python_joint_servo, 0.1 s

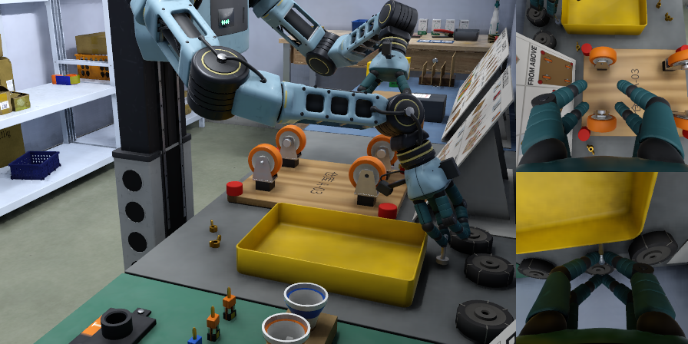R joints 51 36 -63 71 38 -59 -42, 644 -265 901, 49 -8 -86, 17 99 0, 3, tips 18 -10 131, 19 9 132, -19 6 130, -19 -6 130. L joints 40 23 -39 101 67 -92 51, 466 19 1032, -1 -53 -85, -100 0 0, 40, tips 18 28 131, 19 -28 131, -19 -27 131, -19 28 131. Torso joints 803. Base. Camera 658 -1171 1316, -35 87 -34, 93 37 -1
right.servo_j([0.885, 0.623, -1.102, 1.243, 0.664, -1.036, -0.739])
right.gripper.move(0.003)
right.move_thumb(0.018, -0.010, 0.131)
right.move_index(0.019, 0.009, 0.132)
right.move_middle(-0.019, 0.006, 0.130)
right.move_ring(-0.019, -0.006, 0.130)
left.servo_j([0.693, 0.398, -0.685, 1.764, 1.164, -1.599, 0.891])
left.gripper.move(0.040)
left.move_thumb(0.018, 0.028, 0.131)
left.move_index(0.019, -0.028, 0.131)
left.move_middle(-0.019, -0.027, 0.131)
left.move_ring(-0.019, 0.028, 0.131)
torso.move(0.803)
base.move(0.000, 0.000, 0.000)

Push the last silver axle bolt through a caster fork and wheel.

right.servo_j([0.912, 0.650, -1.079, 1.300, 0.693, -1.094, -0.738])
right.gripper.move(0.000)
right.move_thumb(0.018, -0.002, 0.128)
right.move_index(0.019, -0.003, 0.127)
right.move_middle(-0.019, 0.000, 0.127)
right.move_ring(-0.019, 0.000, 0.127)
left.servo_j([0.692, 0.398, -0.686, 1.762, 1.164, -1.599, 0.887])
left.move_middle(-0.019, -0.028, 0.131)
